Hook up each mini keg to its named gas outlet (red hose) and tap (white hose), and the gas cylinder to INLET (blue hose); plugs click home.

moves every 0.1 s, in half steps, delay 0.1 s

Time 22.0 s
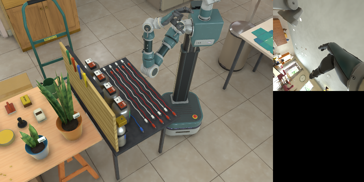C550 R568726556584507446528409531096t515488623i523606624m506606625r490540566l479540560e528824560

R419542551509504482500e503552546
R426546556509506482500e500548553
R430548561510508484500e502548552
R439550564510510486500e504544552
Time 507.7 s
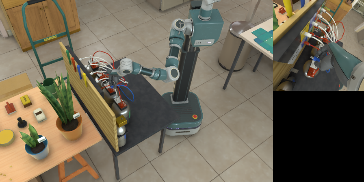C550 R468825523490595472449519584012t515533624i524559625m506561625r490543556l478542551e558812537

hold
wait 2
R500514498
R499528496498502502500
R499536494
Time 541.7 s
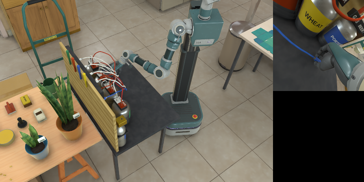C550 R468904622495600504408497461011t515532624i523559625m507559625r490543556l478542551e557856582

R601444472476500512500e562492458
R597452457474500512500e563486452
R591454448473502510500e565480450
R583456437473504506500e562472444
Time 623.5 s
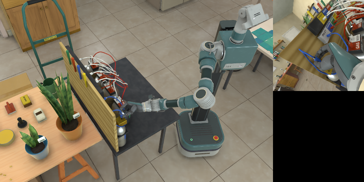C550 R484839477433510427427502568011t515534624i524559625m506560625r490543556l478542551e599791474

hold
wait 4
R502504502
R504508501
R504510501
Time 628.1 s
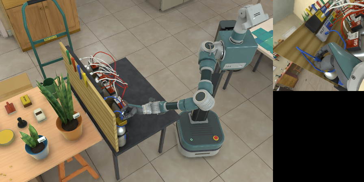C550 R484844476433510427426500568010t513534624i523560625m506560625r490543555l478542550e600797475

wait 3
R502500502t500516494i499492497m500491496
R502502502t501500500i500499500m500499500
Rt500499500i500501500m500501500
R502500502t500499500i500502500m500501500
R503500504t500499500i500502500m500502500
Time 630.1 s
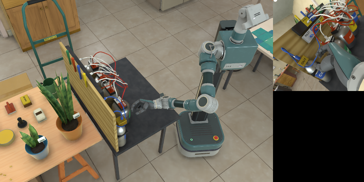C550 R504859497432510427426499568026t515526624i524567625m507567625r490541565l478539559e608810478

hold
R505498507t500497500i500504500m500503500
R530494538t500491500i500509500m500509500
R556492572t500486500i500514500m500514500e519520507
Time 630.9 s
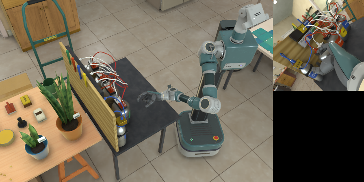C550 R518857516432510427427500568059t515510624i524583625m507584625r490540566l479539559e613815479

R523494598e519580546
R505494600498502500500e504582554
R483494604498504500500e479578560
R470496606500506500500e463576564
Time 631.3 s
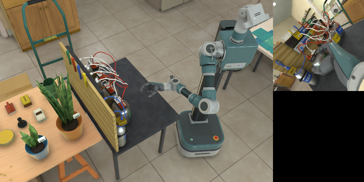C550 R520856539431510428427500569060t515509624i524584625m507585625r490540566l479539559e615834492

R463496605500506500500e456572571
R465496602500506500500e459566577
R468496596e465558578
R473498585500504500500e471548575
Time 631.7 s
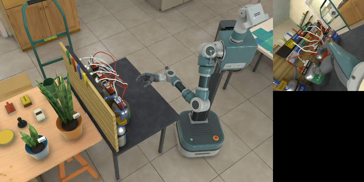C550 R512855561429510430430500571060t515509624i524584625m507585625r490540566l479539559e606849508

R480498568e479536560
R485498549e487524545
R494500525e493512523
Re497504507
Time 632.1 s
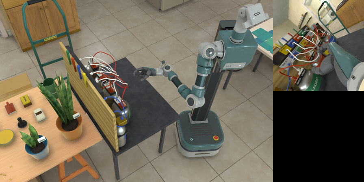C550 R508855572428509431431500572060t515509624i524584625m507585625r490540566l479539559e603854518

R502500500
hold
hold
hold
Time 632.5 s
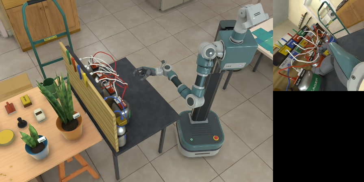C550 R508855572428510431431500572060t515509624i524584625m507585625r490540566l479539559e603854518

R502500500
hold
hold
hold
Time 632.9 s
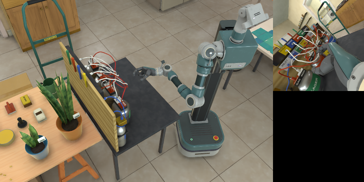C550 R508855571428510431431500572060t515509624i524584625m507585625r490540566l479539559e603854518

hold
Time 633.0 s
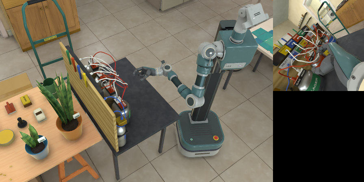C550 R508855571428510431431500572060t515509624i524584625m507585625r490540566l479539559e603854518

hold
hold
hold
hold
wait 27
done
